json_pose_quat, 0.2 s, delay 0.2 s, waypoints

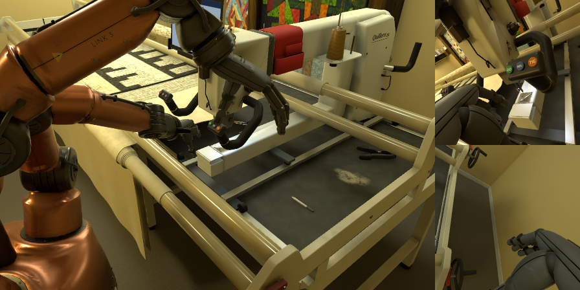R 524 34 557, 0 0 -100, 100 0 0, 81, tips 13 -10 103, 18 89 104, 3 90 105, -11 90 102. L 361 377 298, 33 22 -92, 0 -97 -24, 48, tips 13 2 105, 13 -80 105, 6 -36 62, -8 -34 55. Camera 539 -437 800, -12 84 -52, 99 13 -1
{"right": {"position": [0.524, 0.034, 0.557], "rotation": [0.000, -0.707, -0.707, 0.000], "gripper": 0.081, "thumb": [0.013, -0.010, 0.103], "index": [0.018, 0.089, 0.104], "middle": [0.003, 0.090, 0.105], "ring": [-0.011, 0.090, 0.102]}, "left": {"position": [0.361, 0.377, 0.298], "rotation": [0.118, -0.979, 0.019, -0.167], "gripper": 0.048, "thumb": [0.013, 0.002, 0.105], "index": [0.013, -0.080, 0.105], "middle": [0.006, -0.036, 0.062], "ring": [-0.008, -0.034, 0.055]}}

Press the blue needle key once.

{"right": {"position": [0.525, 0.035, 0.557]}, "left": {"position": [0.376, 0.339, 0.348], "rotation": [0.134, -0.974, 0.005, -0.183], "ring": [-0.008, -0.034, 0.054]}}
